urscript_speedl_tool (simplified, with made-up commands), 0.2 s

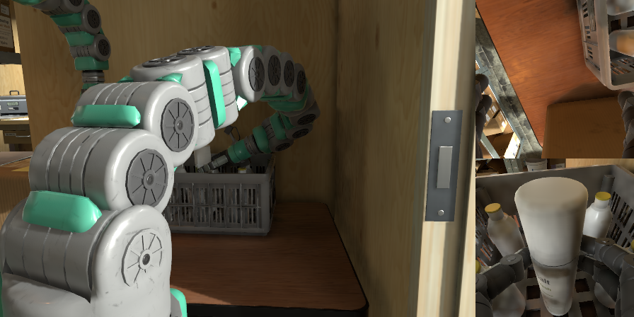R -102 239 1129, -87 43 22, 25 0 97, 40, tips 0 -29 145, 12 28 147, -12 29 147. L -396 131 1088, 0 100 0, 91 0 -42, 126, tips 0 75 145, 12 -74 147, -12 -74 147. Camera 1113, -1 19 98, 100 3 0

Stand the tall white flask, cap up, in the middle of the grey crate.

right: speedl(in_tool([-0.013, 0.011, -0.001, -0.01, 0.07, -0.03]), a=5)
right: rq_move(204)
right: set_thumb([0.000, 0.000, 0.000])
right: set_index([0.000, 0.000, 0.000])
right: set_middle([0.000, 0.000, 0.000])
left: speedl(in_tool([0.001, 0.002, 0.000, 0.00, 0.00, 0.00]), a=5)
left: rq_move(0)
left: set_thumb([0.000, 0.000, 0.000])
left: set_index([0.000, 0.000, 0.000])
left: set_middle([0.000, 0.000, 0.000])
